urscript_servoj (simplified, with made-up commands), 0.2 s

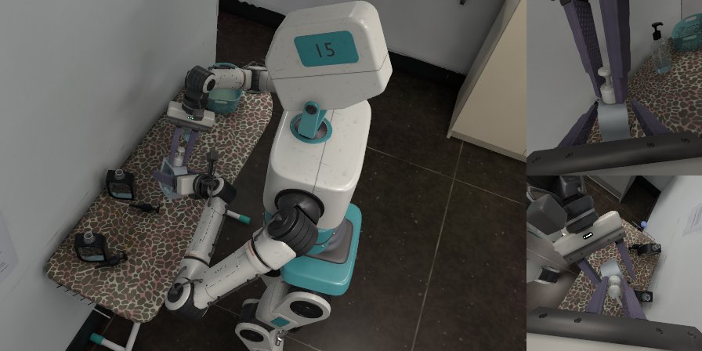R joints 56 28 -46 117 70 -100 147, 425 -45 965, 13 38 -92, 96 19 22, 29. L joints 45 29 -81 128 -2 -73 -141, 449 -32 905, 74 -43 -52, -64 -67 -37, 80. Torso joints 362. Base. Camera 48 920 2207, 8 -62 -78, -96 -25 10
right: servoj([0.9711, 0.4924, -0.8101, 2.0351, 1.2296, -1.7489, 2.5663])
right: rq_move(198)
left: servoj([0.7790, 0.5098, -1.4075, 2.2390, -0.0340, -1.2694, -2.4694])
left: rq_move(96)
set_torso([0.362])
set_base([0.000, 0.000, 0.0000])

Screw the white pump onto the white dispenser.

right: servoj([0.9852, 0.4948, -0.7996, 2.0095, 1.2429, -1.7510, 2.5425])
right: rq_move(217)
left: servoj([0.7650, 0.5244, -1.4164, 2.2659, -0.0547, -1.2825, -2.4625])
set_base([0.000, 0.000, 0.0001])
